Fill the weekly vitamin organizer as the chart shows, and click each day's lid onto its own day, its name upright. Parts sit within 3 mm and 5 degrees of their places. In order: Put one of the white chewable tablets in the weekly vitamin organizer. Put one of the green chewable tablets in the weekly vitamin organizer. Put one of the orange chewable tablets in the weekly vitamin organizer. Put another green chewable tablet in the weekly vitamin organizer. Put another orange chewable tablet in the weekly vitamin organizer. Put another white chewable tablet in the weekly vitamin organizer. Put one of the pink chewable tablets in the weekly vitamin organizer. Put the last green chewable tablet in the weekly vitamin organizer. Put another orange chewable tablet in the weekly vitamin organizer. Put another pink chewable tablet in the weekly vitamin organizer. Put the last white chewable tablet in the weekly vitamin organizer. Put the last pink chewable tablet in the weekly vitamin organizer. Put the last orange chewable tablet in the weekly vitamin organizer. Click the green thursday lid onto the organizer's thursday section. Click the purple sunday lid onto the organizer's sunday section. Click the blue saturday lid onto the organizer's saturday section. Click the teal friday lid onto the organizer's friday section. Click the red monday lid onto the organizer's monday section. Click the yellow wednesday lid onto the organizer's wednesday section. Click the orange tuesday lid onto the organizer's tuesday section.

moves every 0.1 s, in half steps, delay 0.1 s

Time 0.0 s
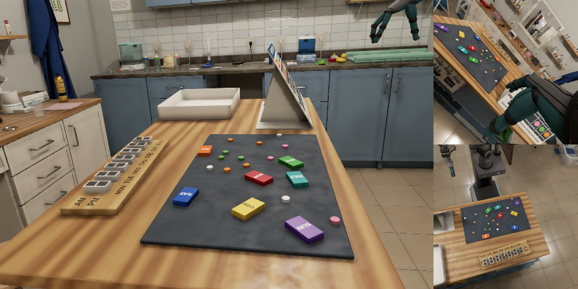C520 R615509473500600500401500513081t513490603i518589604m503590605e663474399

hold
Rt506503501i500503499m500501500
Rt531522501i501508497m500508499
Rt549548489i503521488m500519496
Rt544570472i504527481m500530487
Rt512577460i504524481m500529483
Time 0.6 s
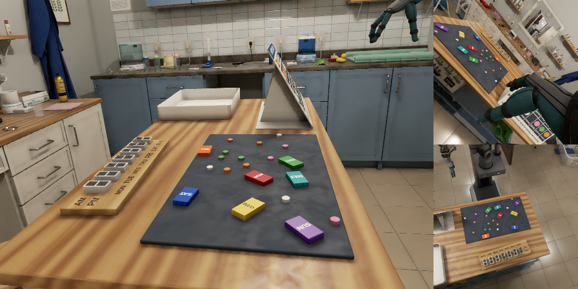C520 R614509473500600500401500513078t540507604i519596601m503598605e663474399

Rt489558467i502515486m500517489
Rt484530482i501503497m500508493
Rt489509496i499497503
Rt495494506i494477518m500480512
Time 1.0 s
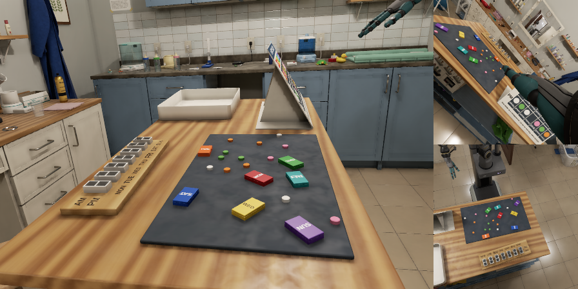C520 R614509473500600500401500513028t554582564i522620583m503625590e663474399

Rt492482510i492450524m500440514
Rt483470509i493432518m501416486
Rt473463499i497445507m502432462
Rt476469494m502467460
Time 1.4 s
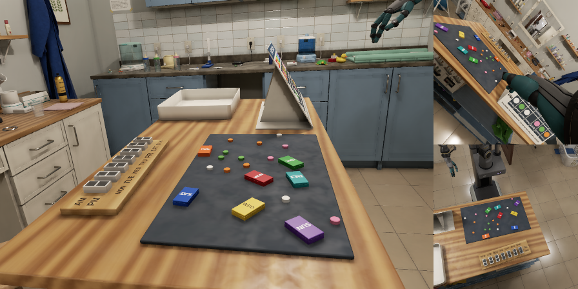C520 R614509473500600500401500513000t543569574i514576607m503570603e663474399

Rt484481495
Rt492490497i500497499
Rt497497499i500497499
Ri500496499m500500499 B504499500
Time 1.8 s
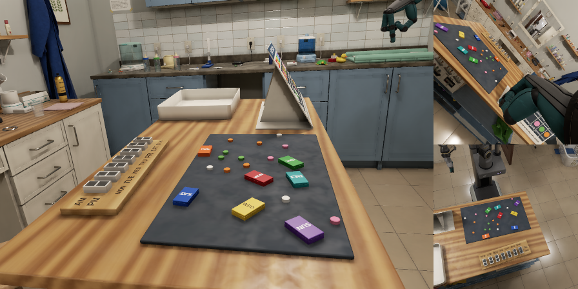C520 R614509473500600500401500513000t520540569i514545606m505537563e663474399

Rt499499499 B513496499
Ri500499500 B526492499
R492502503t499499499i500499500 B539489498
B549486497
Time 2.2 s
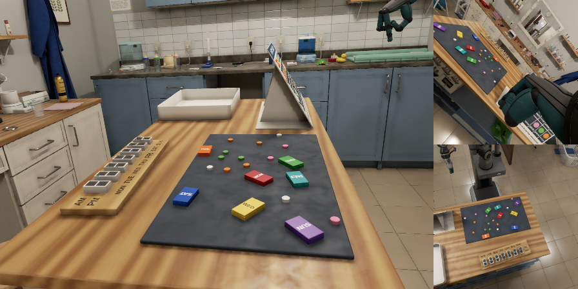C520 R610509475500600500401500513000t519538568i514541605m505537563e658474401

B556484497
B561482497
B562482497
B560483497
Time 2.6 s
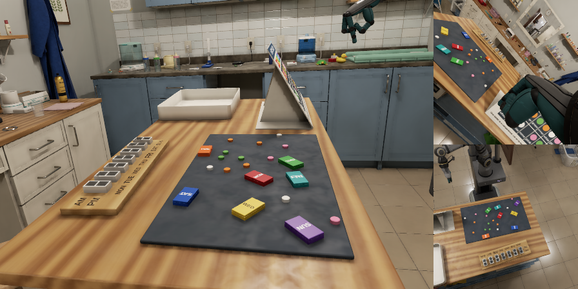C520 R589509485500600500401500514000t518537568i515540604m505537563e637474410

B555484497
B547486497
B536490498
B524494499
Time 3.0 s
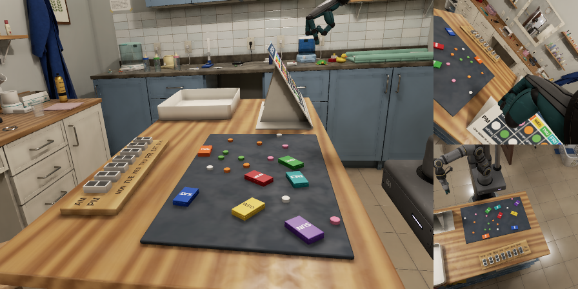C520 R568509496500600500401500515000t518537568i515540604m505537563e615474420

hold
hold
hold
hold
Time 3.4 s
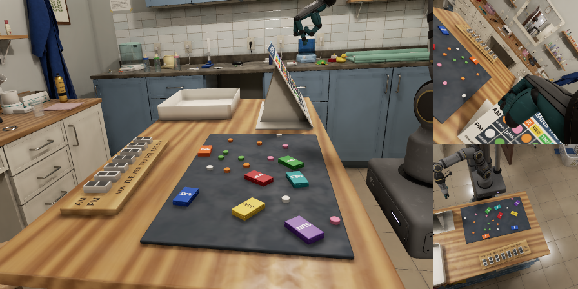C520 R562509498500600500401500515000t518537568i515540604m505537563e609474423

hold
hold
hold
R477508494501500503500
R449518485500500504500
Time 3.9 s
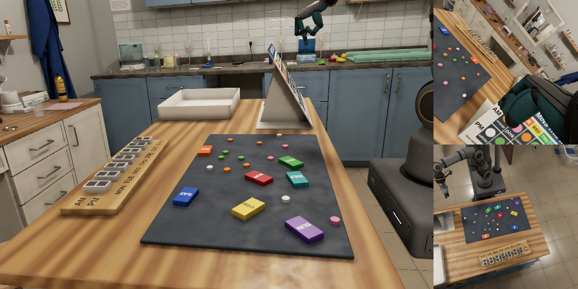C520 R563509498500600500401500515000t518537568i515540604m505537563e609474423

R411532474502502510500
R380544464503502512500
R355554455503502517500
R341560449503502517500
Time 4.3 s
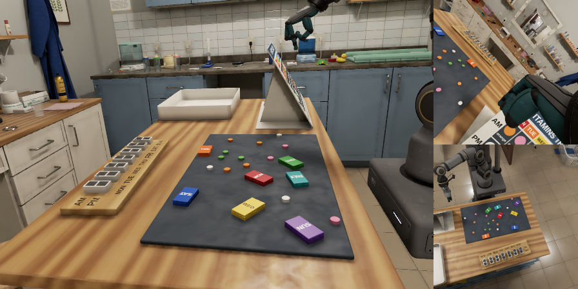C520 R549514494495600501401495516000t518537568i515540604m505537563e608474421

R334564445502504519500
R332566440502504519500
R331566437504504520500
R332566434504504520500
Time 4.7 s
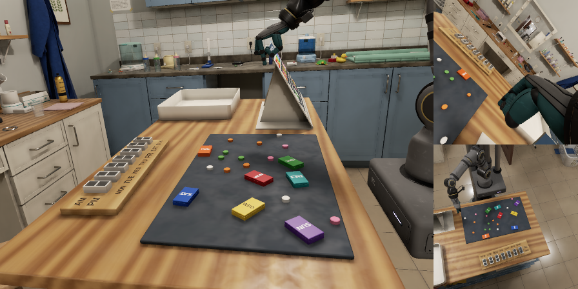C520 R524523486486599502402486517000t518537568i515540604m505537563e604475423

R333566432504504520500
R334566430504504520500
R335564428504504520500
R336566426504504520500
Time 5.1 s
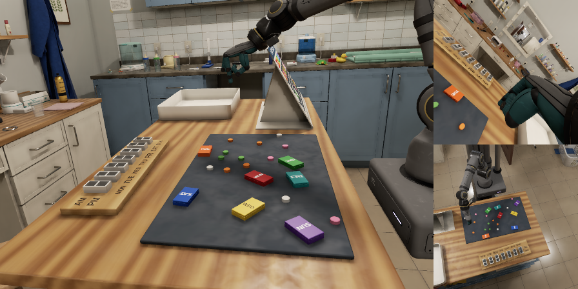C520 R502532478478598504404478518000t518537568i515540604m505537563e597477426

R336566422503502521500
R336566420503502521500
R337566418503504521500
R341566415506504520500
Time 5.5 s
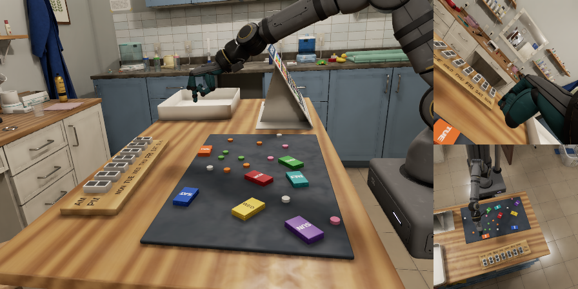C520 R477542467469595506407468519000t518537568i515540604m505537563e584483430

R342566414506504520500
R344566413506504520500
R356568416504504520500
R375568422505502518500
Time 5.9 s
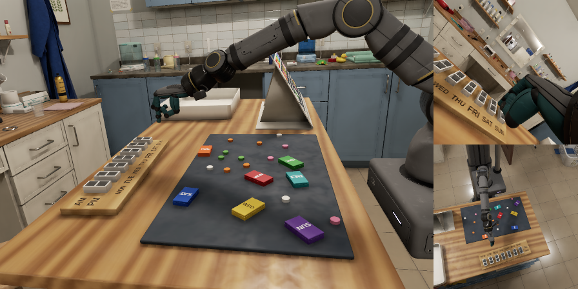C520 R453552455460591509411459521000t518537568i515540604m505537563e567496426

R412566442504500515500
R447562462504500511500
R474544484503500508500
R488526492
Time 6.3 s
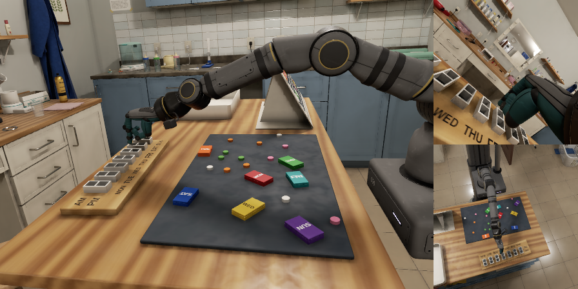C520 R437562445454588511415452521000t518537568i515540604m505537563e555511419

hold
hold
hold
hold
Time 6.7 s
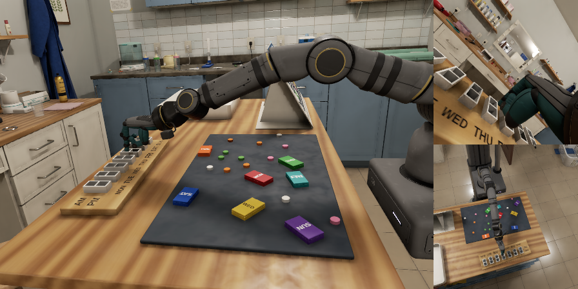C520 R435565444452587512415451520000t518537568i515540604m505537563e554514419

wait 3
R501512503
R501524503
R501534503
R500534500
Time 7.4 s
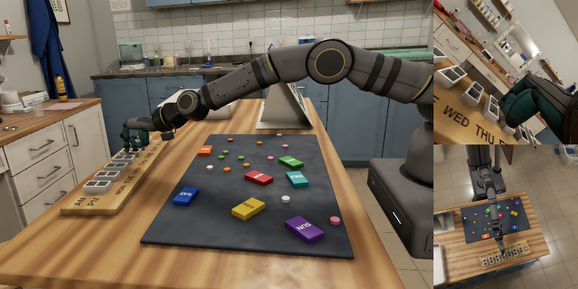C520 R435567444452587512416451520000t518537568i515540604m505537563e553515420

R500530500
R503524499
R509516500500500496500
R517510497498500490500
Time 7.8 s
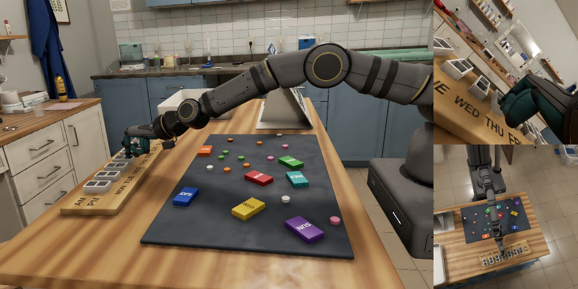C520 R435571444452587512416450520000t518537568i515540604m505537563e553517422

R528502496495500482500
R537498495493500477500
R549498494493500472500
R555496495492500470500i501496499
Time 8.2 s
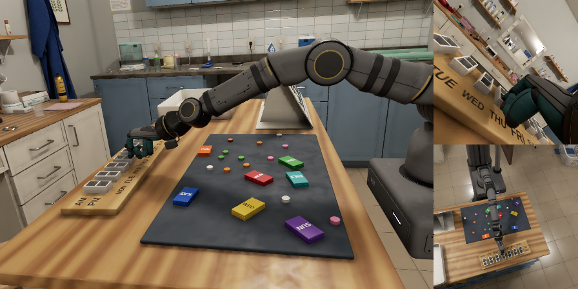C520 R438573443458590510412457521000t518537568i514544606m505537563e553514419

R558496494493500468500i501495499
R556496493492500465500i501495498
R556496493492500465500i501494498
R557496496492502465500i500496499
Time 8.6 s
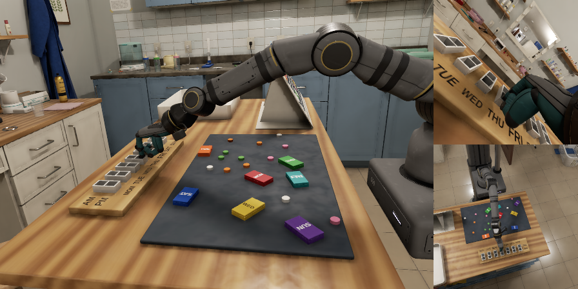C520 R447573442473596506407472522000t518537568i514543606m505537563e555509415

R555494495493502468500i501494498
R553496496493500468500i501495498
R546496495495500473500i501492497
R537496495495500478500
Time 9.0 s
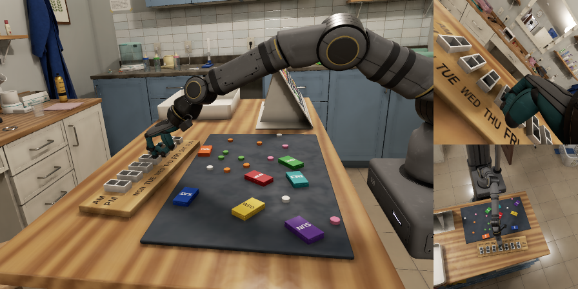C520 R455573441490599502403490523000t518537568i515541605m505537563e557505411

R527498499
hold
R508498502
Ri501495498
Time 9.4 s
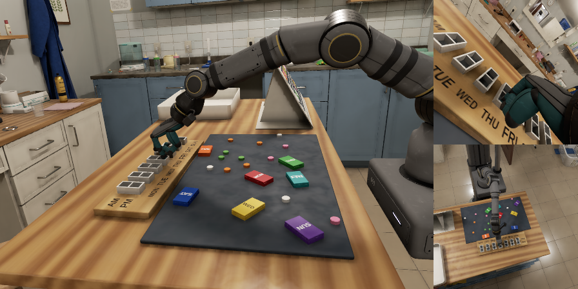C520 R460573440499600500403499523000t518537568i515540604m505537563e558504411

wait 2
R499496502
R497492503
R497482503
R497470501
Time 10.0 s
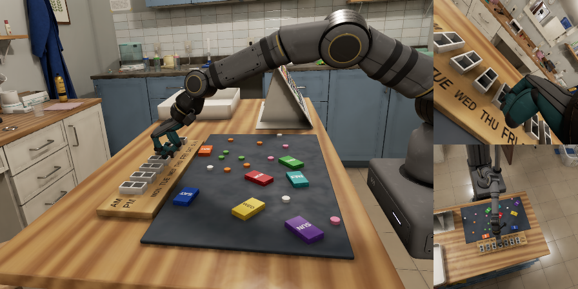C520 R460573440500600500403500524000t518537568i515538604m505537563e557504411

R500460500
R500454500
R500458500i500499500
R499466502i500501501
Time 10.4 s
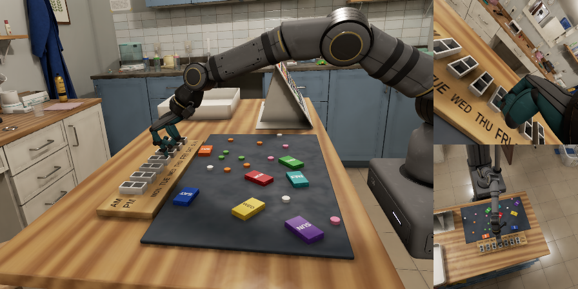C520 R460568440500600500403500524000t518536568i515536603m505537563e558503411

R499478502i499502501
hold
Ri499503501
hold
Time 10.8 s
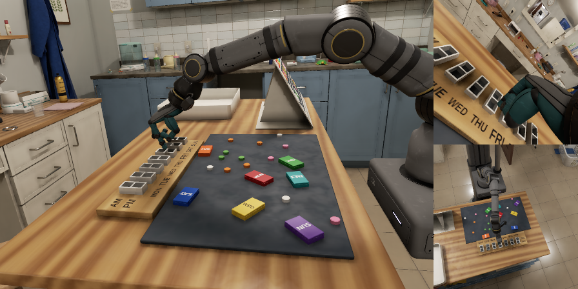C520 R460563440500600500403500523000t518537568i515538604m505537563e559502411

R500498500
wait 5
Rt499501502i499504501
Rt499499514i498516504
Rt497485532i497530504
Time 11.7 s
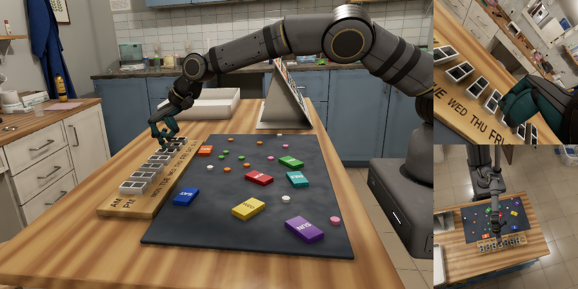C520 R460563440500600500403500523000t518537568i515540604m505537563e559502411

Rt496461535i497544500
Rt496457523i500534498
Rt498465507i501524496
Rt499482498
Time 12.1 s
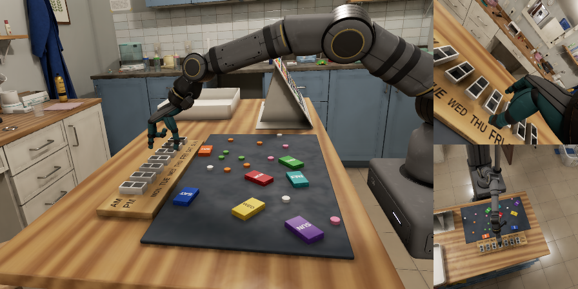C520 R460563440500600500403500523045t513502605i512581606m505537563e559502411

Rt500492498
hold
hold
hold
R520508496500492500500t500507501i500497501
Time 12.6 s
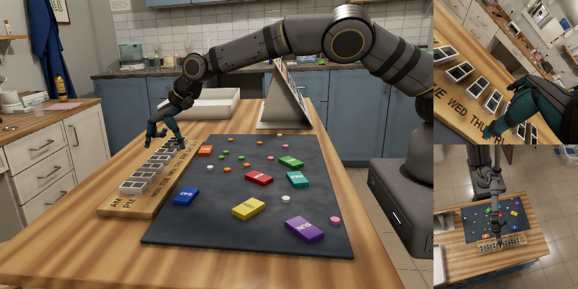C520 R460563440500600500403500523060t513490603i513587604m505537563e559502411

R543516489500482500500t500511498i500492498
R582518476498466499500t500515492i500488493e556430508
R613514466501452498500t500514487i500488489
R629512458501444498500t500510489i500490488
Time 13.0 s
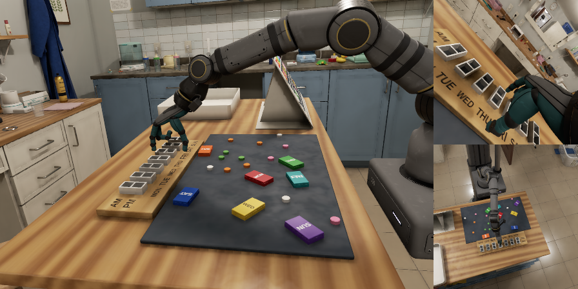C520 R465565439499600500401500516044t513501602i513578604m505537563e562497411

R629516458501444498500t500510493i500490492
R602526466500456500500t500506499i500497499
R571534475498470499500t500504499i501496498m500500499
R539528487i500498499m500499500
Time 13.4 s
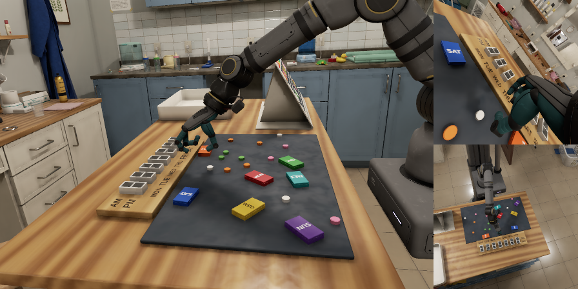C520 R483568433500600500401500489026t513513591i513566592m505537563e575485416

R518518495499492497500
Rt500509498i501490497m500500498
Rt500500499i500498500m500501500
Rt500501500i500498500m500501500
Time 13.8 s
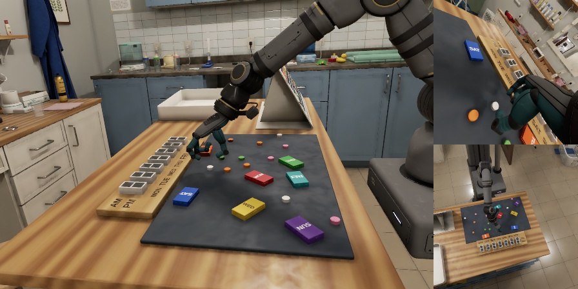C520 R488571431500600500402500482021t513516591i514563591m505536562e577484417

Rt501506498i501493498m500500499
Rt500500501i500501501m500499501
hold
Rt500496501m500500501
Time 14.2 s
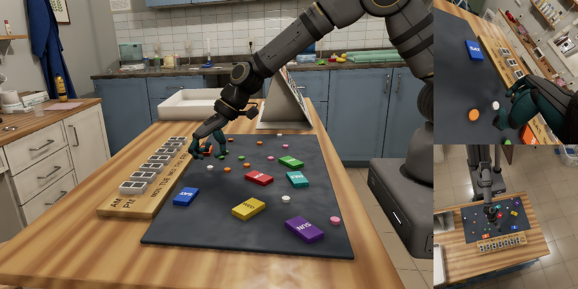C520 R488571431500600500402500482013t514521589i515556590m505537561e577484417

hold
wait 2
R500502500
R500506500
R500512500
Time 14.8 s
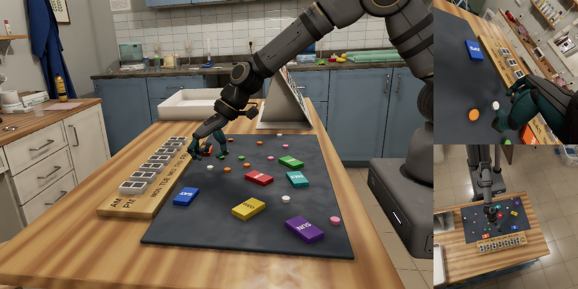C520 R488571431500600500402500482019t514517590i514561592m505537562e577484417

R500514500
R500516500
R501516498
R501514498
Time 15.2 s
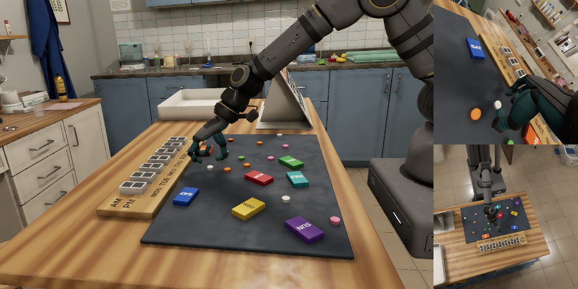C520 R488573431500600500402500482019t514517590i514561592m505537562e576485418

R500514500
R501512503
R501512503
R500510500
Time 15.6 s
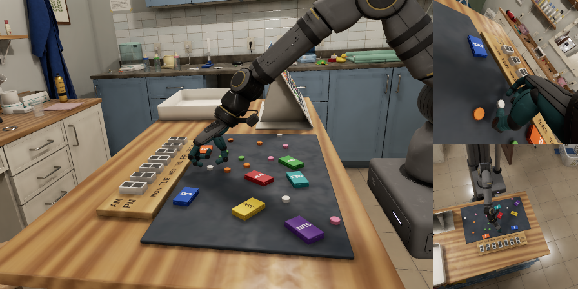C520 R488576431500600500402500482019t514517590i514561592m505537562e576486419

R500508500
R500506500
R500504500
R500504500
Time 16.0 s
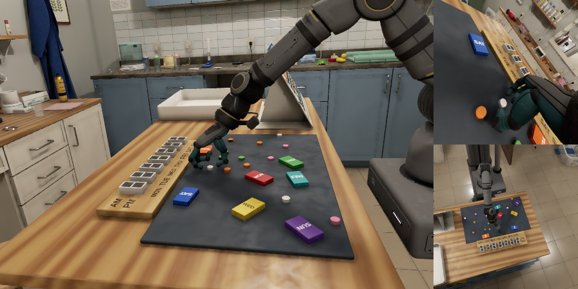C520 R488577431500600500402500482019t514517590i514561592m505537562e575486419

R500504500
R500504500
R499504502
R499504502
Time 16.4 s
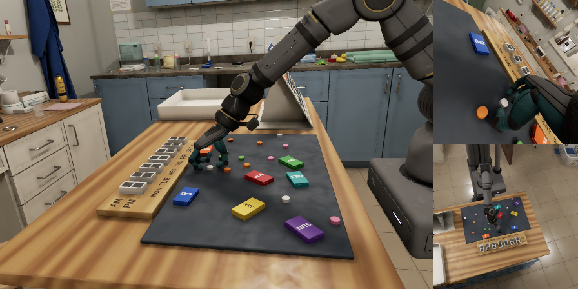C520 R488578431500600500402500482019t514517590i514561592m505537562e575486419

R499504502
R501506503
hold
R499500502
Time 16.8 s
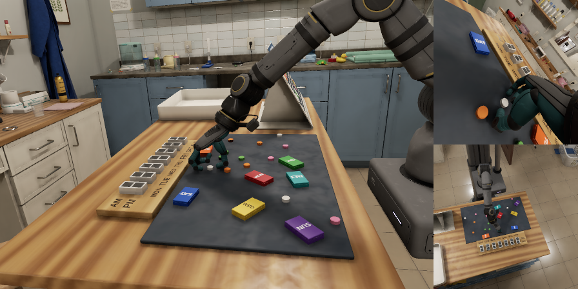C520 R488578431500600500402500482019t514517590i514561591m505537562e575486420

Ri499501500
Ri499501501
hold
hold
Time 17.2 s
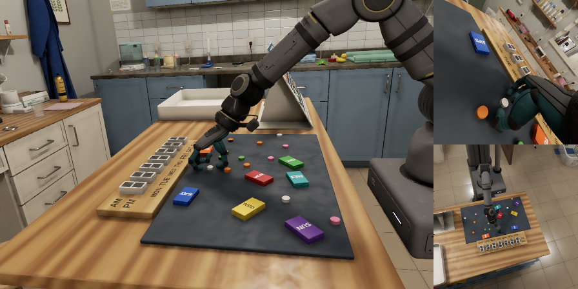C520 R488578431500600500402500482019t514517590i514561591m505537562e575486420

hold
Rt500501500i500500501
R501500503t500505500i500495500
hold
Ri501495500
Ri501495500
Rt501502500i501495500
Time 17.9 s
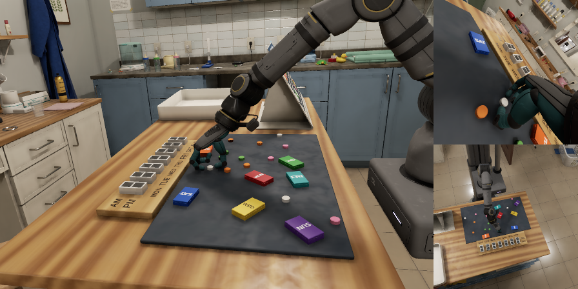C520 R488578431500600500402500482013t514522591i514557591m505537562e575486420

Ri500495500
Rt500503500i500495500
Rt500503500i500495500
Rt500503500i501495500
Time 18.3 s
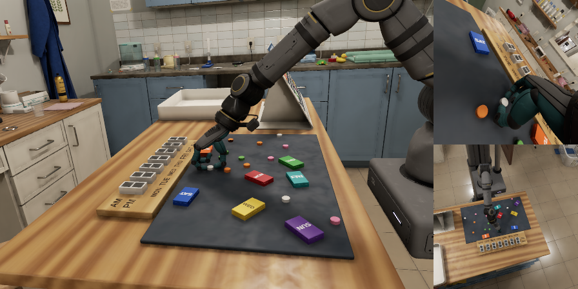C520 R488578431500600500402500482008t515524591i515552592m505537562e575486420

Rt500500499i500499499
Rt500501499i500499499m500500498
Rt500502499i500497499m500500497
hold
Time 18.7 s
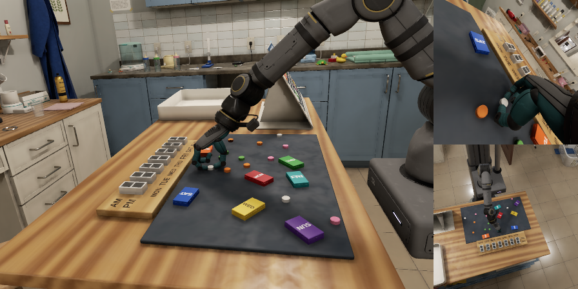C520 R488578431500600500402500482007t514524590i515550591m505537561e575486420

Rm500500497
hold
hold
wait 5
R500480500
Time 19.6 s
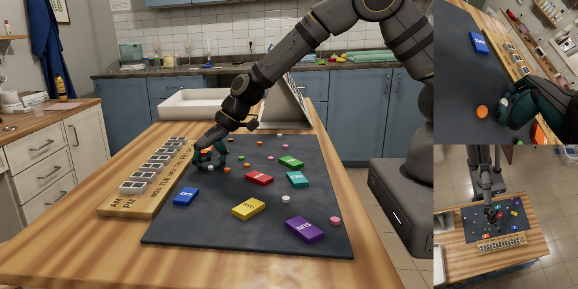C520 R488578431500600500402500482006t514525591i515550592m506537558e575486420

R491460500500502500500
R464440497500510500500
R429436491500518500500
R390450489500530500500
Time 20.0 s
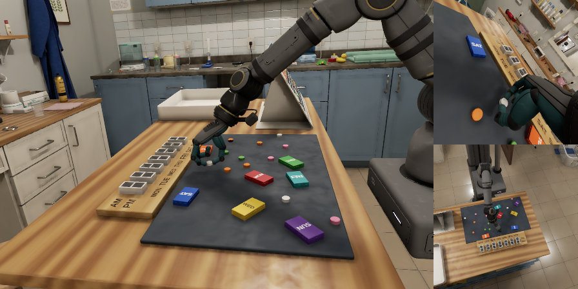C520 R487574431500600500401500483006t514525591i515550592m506537558e575486418

R365468486500538500500
R362484485502540501500
R373496483501536503500
R404506484501528503500
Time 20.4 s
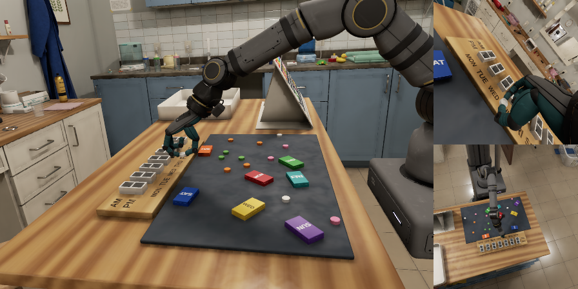C520 R469567429501600499400501500006t514525591i515550592m506537558e565494411

R433516489501518503500
R461516493
R481510498
hold
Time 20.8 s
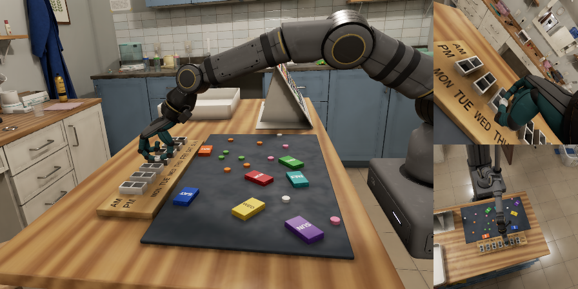C520 R457569427501600500401501512006t514525591i515550592m506537558e557505408

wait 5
R501498503
hold
hold
hold
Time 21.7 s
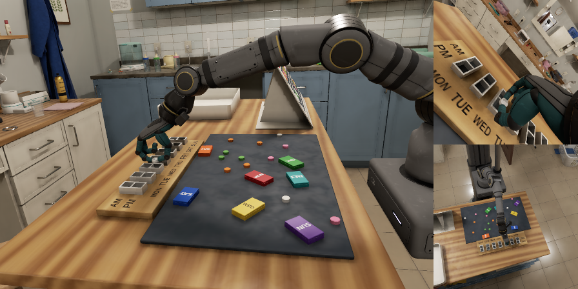C520 R456569427500600500401500513006t514525591i515550592m506537558e556506408

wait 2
R499506502
R499512502
R501516503
R501514503
R501510503
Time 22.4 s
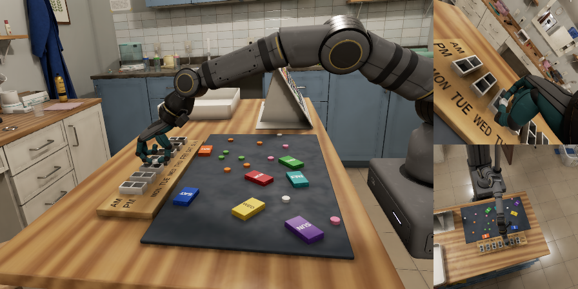C520 R456571428500600500401500513006t514525591i515550592m506537558e556507408

hold
hold
hold
Rt501502500
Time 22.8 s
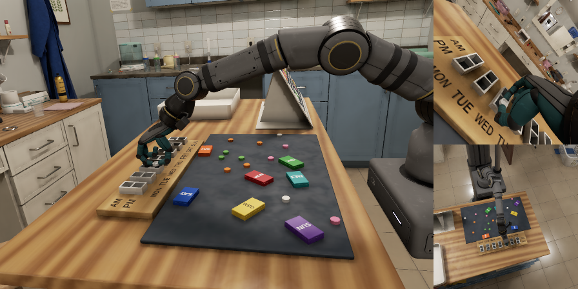C520 R456572428500600500401500513006t514525591i515550592m506537558e556507408

Rt500501500i500499500
Rt500499500i500501500
Ri500502500
Rt500497500i500502500
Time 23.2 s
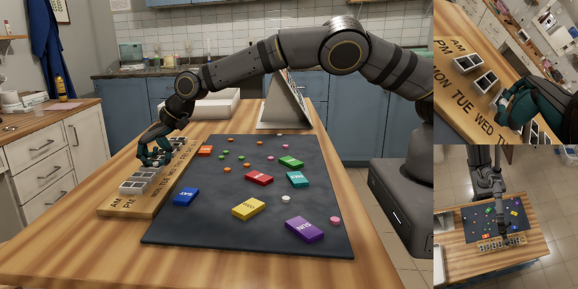C520 R456572428500600500401500513007t515524591i515550592m506537558e556507408

Ri499503500
Rt499494501i499508500m500500501
Rt499497499i499509499m500500503
Rt500499499i499508499
